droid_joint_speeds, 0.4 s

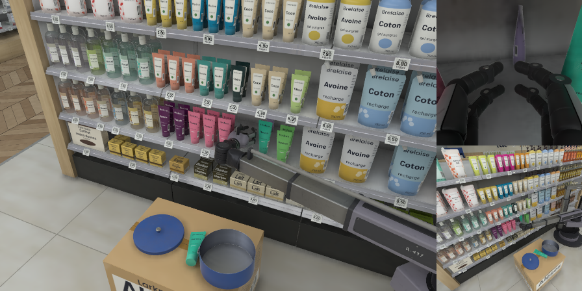R joints 61 195 195 97 81 -1, 287 -909 526, -78 -62 -12, -62 78 0, 14, tips 18 -15 147, 18 15 147, -18 15 147, -18 -15 146. Torso joints 227. Camera 916 318 1353, -30 -78 -55, -93 36 0

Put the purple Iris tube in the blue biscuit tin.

[0.13, 0.019, 0.019, 0.00, -0.07, -0.01, 0.89, 0.000, 0.000, 0.000, 0.000, 0.000, 0.000, 0.000, 0.000, 0.000, 0.000, 0.000, 0.000, 0.000]
